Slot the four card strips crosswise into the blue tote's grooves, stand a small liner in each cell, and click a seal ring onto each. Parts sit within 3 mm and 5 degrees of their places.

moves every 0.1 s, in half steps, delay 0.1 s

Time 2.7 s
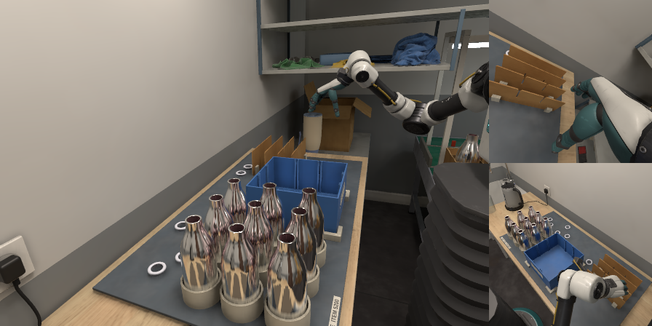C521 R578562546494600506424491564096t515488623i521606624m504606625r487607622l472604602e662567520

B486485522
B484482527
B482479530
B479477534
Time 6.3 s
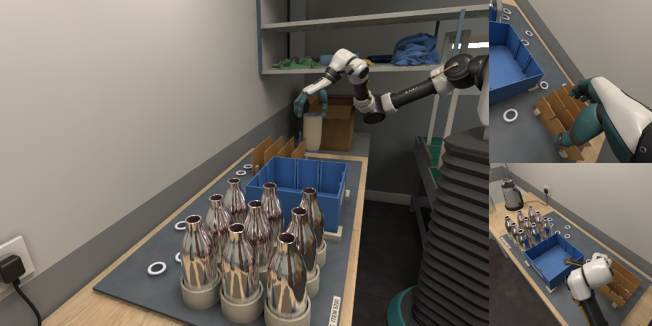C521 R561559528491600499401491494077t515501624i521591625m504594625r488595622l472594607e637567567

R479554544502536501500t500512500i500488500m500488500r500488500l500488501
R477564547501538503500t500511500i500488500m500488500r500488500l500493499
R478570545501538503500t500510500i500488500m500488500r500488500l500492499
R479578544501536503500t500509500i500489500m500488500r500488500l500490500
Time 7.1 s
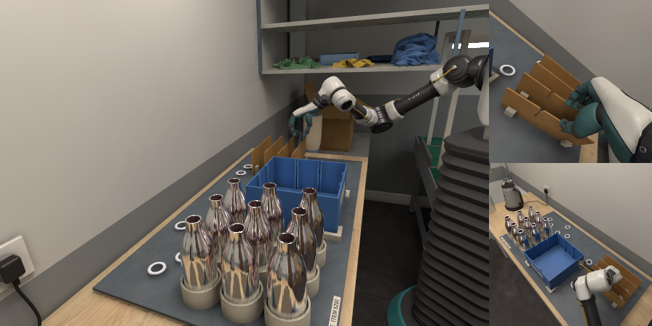C521 R552584544490599504408489537026t515526625i521566625m504568626r488568622l473569609e644578565

R503506499t500502500i500499500m500499500
Ri500501500
hold
hold
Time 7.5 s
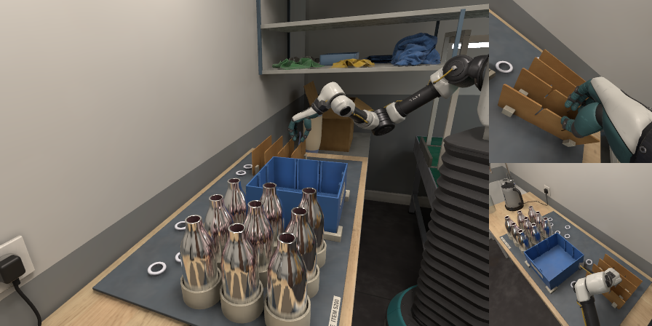C521 R552588545489599505408488539020t515530624i521564625m504565625r488566622l473568609e646580564

R502518494
R503538492
R504550493
R503544495
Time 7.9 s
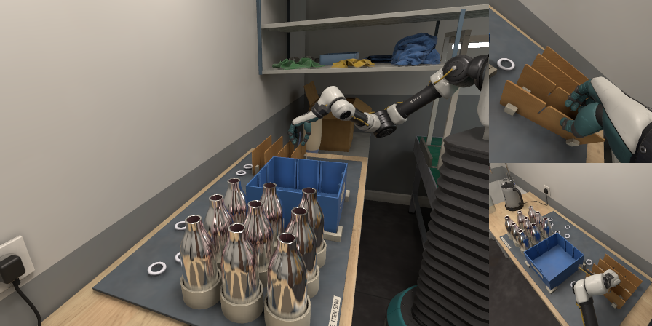C521 R552593544489599505408488538022t515528625i521565625m504566626r488566622l473568609e647581563

R502528497
hold
hold
hold
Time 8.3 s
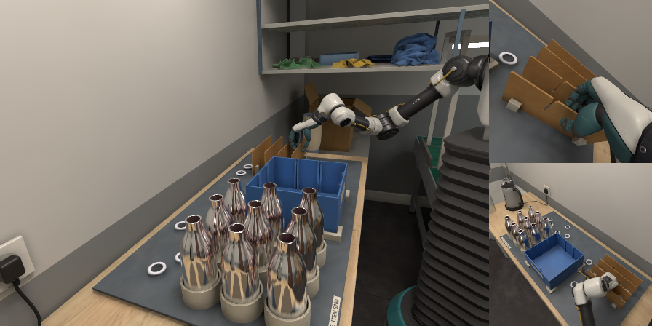C521 R552598544489599505408488538022t515528625i521565625m504566626r488566622l473568609e649584562

Rt500505500i500496500m500495500r500495500l500495500
hold
Rt500506500m500494500r500494500l500495500
Rt500505500i500496500m500494500r500494500l500495500
R503496499t500505500m500494500r500494500l500495500
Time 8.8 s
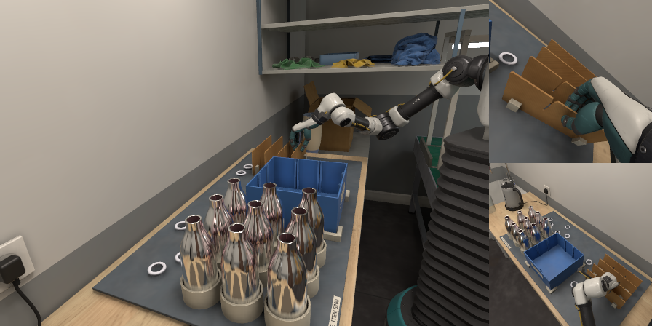C521 R552598544489599505408488538011t515534625i521561625m504560626r488560622l473563609e649584562

Rt500505500i500496501m500494500r500494500l500495500
Rt500505499i500496500m500494499r500494500l500495500
Rt500505500i500494500l500495500
Rt500501499m500499499r500499499l500495500
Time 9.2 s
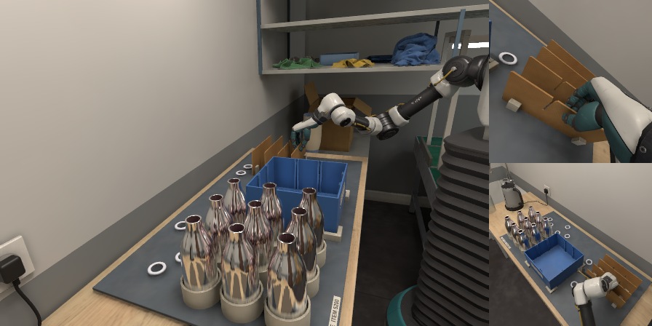C521 R552598544489599505408488538001t515538625i521556626m504553626r487553622l472556609e649584562

Rt503524490i499489495m500494497r501496498l500495500
Rt506543473i498479488m501488493r501493497
Rt510553458i498471482m502483490r501492496l501496499
R501492498i498472483r501491496l501496498
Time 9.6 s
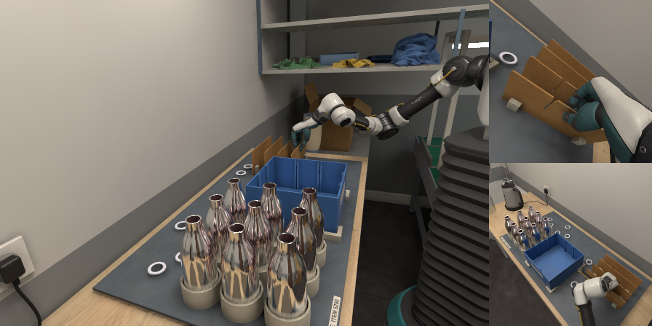C521 R553598544489599505408488538000t515541624i521552625m504552625r487553622l472552610e649584562

R501476498m502483490l501495498
R501454498499502502500i498472482l501496499
R501432498r502490496l501497499
R500420496l500498499
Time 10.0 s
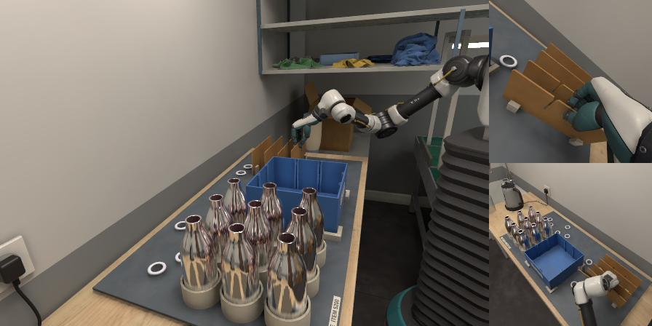C521 R552593544489599505408488538000t515541623i521552624m503552625r487552622l472550609e648583563

R496406481
R490396463t509549461i498469481l501499500
R484398440t507548462i498466480r501496498
R481410422
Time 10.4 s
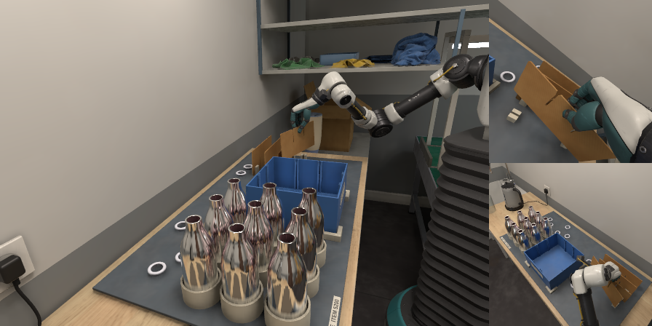C521 R551576540489599504409488539000t518543623i521555625m503550624r488547620l473548609e640579557

R476424407500500500500
R474434398t506548462i498465478
R473448393
R473458390
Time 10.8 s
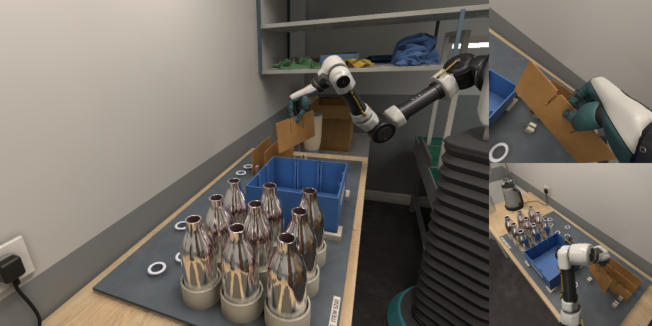C521 R546562522489599504409488539000t518543623i520556626m503550624r488547620l474548609e628576528

R470470386
R469480385
R470490384
R470496384t505548463r500498499l499500500
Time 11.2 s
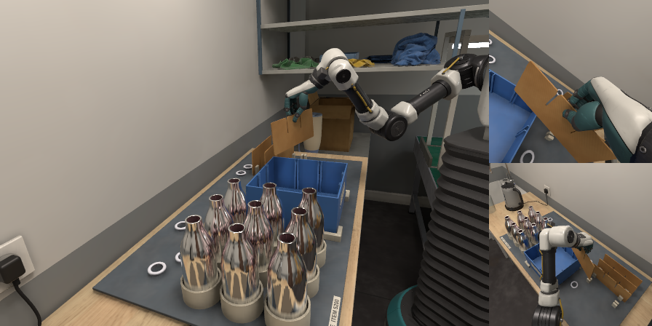C521 R540557500489599504409488539000t518543623i521555626m503550624r488547620l474548609e625567504

R471500385
R470504386
R472512387
R474518396
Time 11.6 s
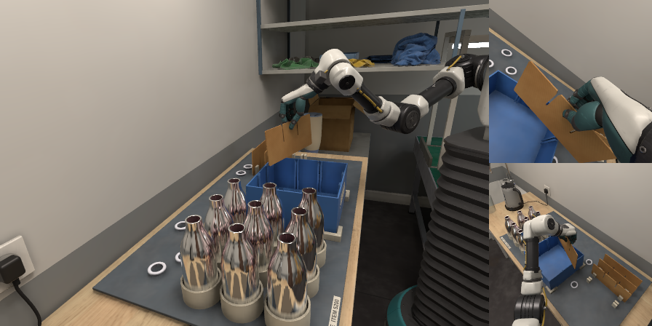C521 R533558478489599505409488539000t517543623i521556626m503550624r488547620l473548609e626557488

R481528422
R490530453
R498522480
R502508494t504547463i498465477m502484490l500501500
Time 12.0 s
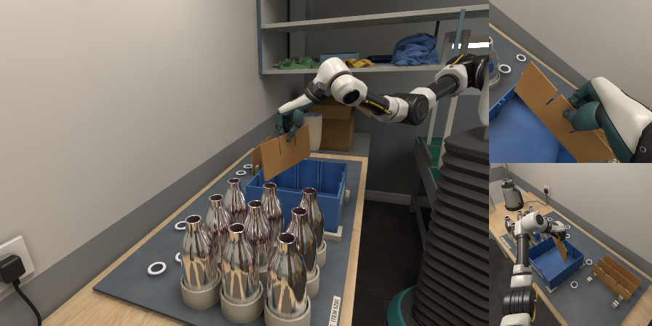C521 R529564464489599505409488539000t517543623i521556626m503550624r488547620l473548609e627548480

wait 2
Rl500499500
hold
R504496500
R505496503
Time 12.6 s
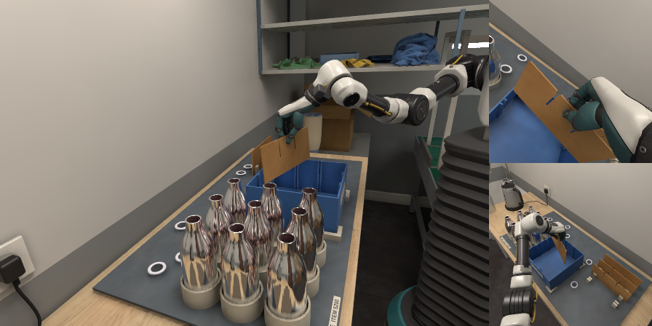C521 R529565464489599504409488539000t517543623i521555625m504551625r488547620l473548609e627549480

hold
hold
hold
R506496499501496503500t503547463l500501500
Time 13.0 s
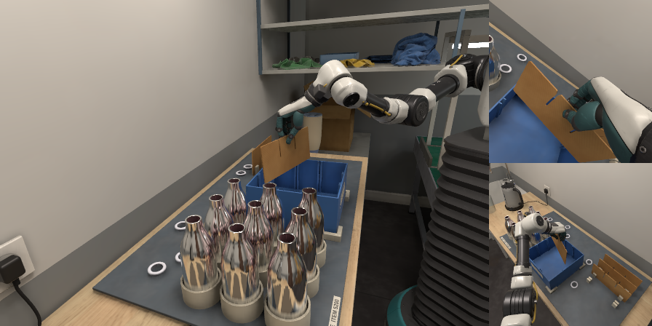C521 R529565464489599504409488539000t517543623i521555625m504551625r488547620l473548609e627549480

R506496499501492503500
R506498499502488504500
R504498500502488504500
R504500500502488504500
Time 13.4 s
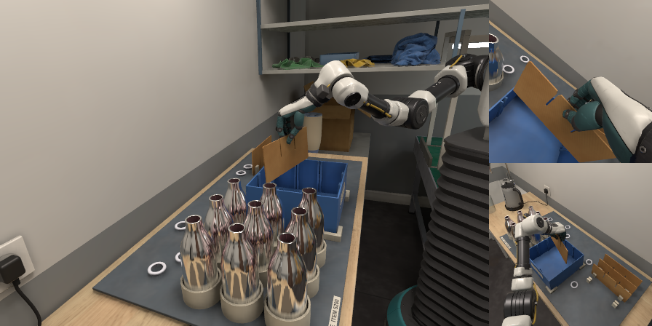C521 R530565464487599504407486533000t517543623i521555625m504551625r488547620l473549609e628552481

R504498500502488504500
R504500500502486504500t502547464i497464477r501498500l500499500
R504498500502486504500
R504498500501488503500
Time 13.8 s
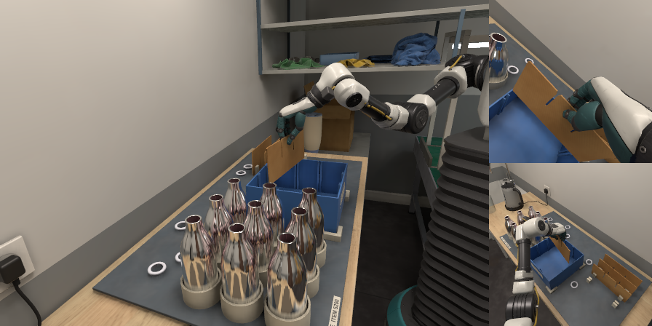C521 R530565464484599505405483525000t517543623i521555625m504551625r488548621l473548609e629556482

R506498499501488503500i497465477m501484490r500496498l500501500
R506498499502488504500
R504500500502488504500
R504498500502488504500l500499500
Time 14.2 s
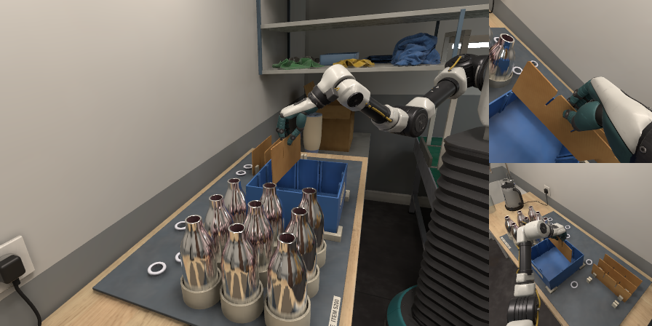C521 R530566464482598504403481517000t517543623i521555625m504551625r487547621l473549609e629559483

R504498500501488503500
R506500499502488504500
R504498498501490503500
R504498498501494503500
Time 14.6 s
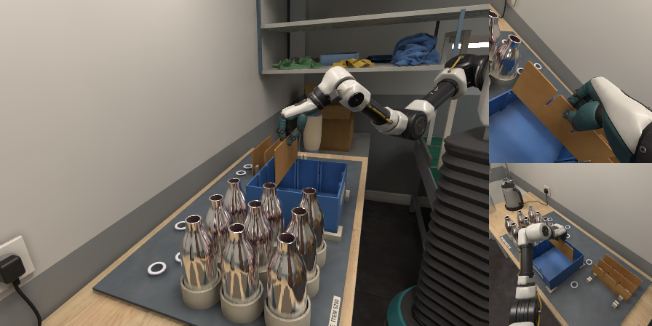C521 R530566465479598504403479509000t517543623i521555625m504551625r487547621l473548609e630562484

hold
hold
Rt501547465l500501500
hold
hold
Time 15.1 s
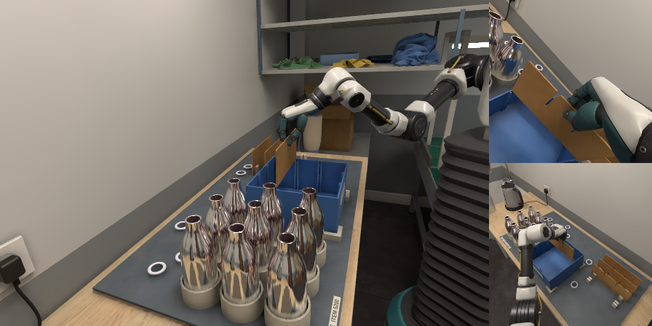C521 R530566464478598503403478507000t517543623i521555625m504551625r487547621l473548609e630563485

R503496499503504499500
R501498498
hold
R504496498
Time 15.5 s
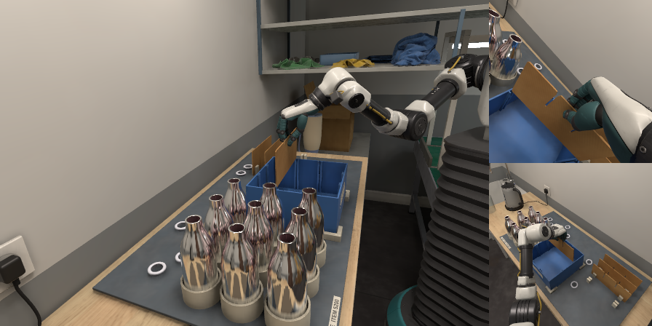C521 R530567464479598505403478509000t516543623i521555625m504551625r487547621l473549609e630562484

hold
hold
R503502499500502500500
R503508499498504499500i497464476l500499500
R504518500
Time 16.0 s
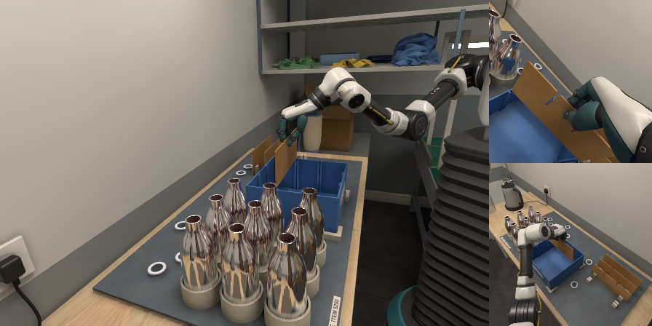C521 R530567464479598505403478509000t516543623i521555625m504551625r487547621l473549609e630562484

R504526500
R504544500
R503560499
R503572499
